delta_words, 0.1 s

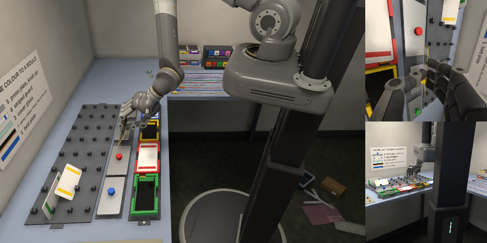R -203 605 788, -63 78 -4, -77 -63 -6, 0, tips 0 -10 175, 30 9 178, 0 9 178, -30 9 178. Base. Camera 712, 2 59 80, 100 -4 0

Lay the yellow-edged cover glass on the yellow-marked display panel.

R right 40 down 6 away 31 tipleft 7t500508496i500496498m500495498r500495498 B500500500
